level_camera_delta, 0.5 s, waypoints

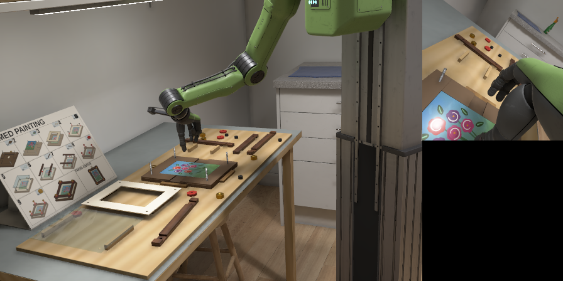R -115 523 1655, 3 99 14, 40 -14 91, 61, tips 15 6 124, 24 82 125, 6 82 125, -10 40 66. Base. Camera 648, -2 30 95, 100 7 0

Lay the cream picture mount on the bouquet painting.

R496502498500500499481t501519499i499492500m500491499r500500497 B482500522
